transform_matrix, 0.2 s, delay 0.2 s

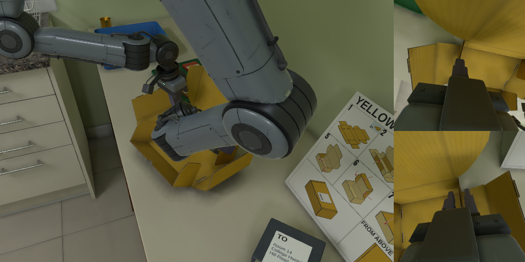R 353 -110 880, 68 -4 -73, -4 -100 2, 26. L 347 117 893, 17 0 -99, 2 -100 0, 0. Base. Camera -103 -579 1461, 47 62 -63, 79 -61 -1
right matrix: 0.733 -0.037 0.679 0.353 -0.010 -0.999 -0.043 -0.110 0.680 0.025 -0.733 0.880; gripper: 0.026
left matrix: 0.985 0.024 0.172 0.347 0.024 -1.000 0.001 0.117 0.172 0.003 -0.985 0.893; gripper: 0.000
base: 0.000 0.000 0.000

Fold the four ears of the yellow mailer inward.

right matrix: 0.902 0.001 0.431 0.307 0.005 -1.000 -0.006 -0.110 0.431 0.008 -0.902 0.910; gripper: 0.000
left matrix: 0.984 0.026 0.174 0.331 0.025 -1.000 0.003 0.117 0.174 0.001 -0.985 0.878
